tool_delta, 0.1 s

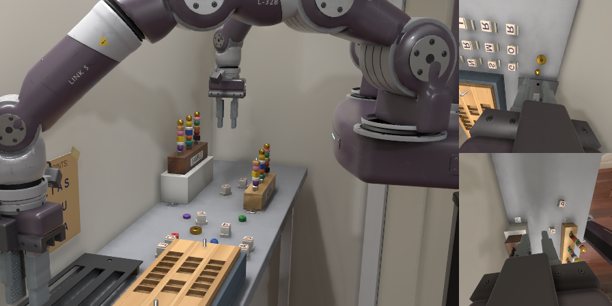R -1 262 1455, 1 100 0, 99 -1 -16, 26. L -254 344 636, 1 100 1, -95 1 32, 26. Base. Camera 424, 1 23 97, 100 -2 0

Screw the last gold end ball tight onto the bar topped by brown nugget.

R500500500500500500500 L507504515499501492500 B500500500
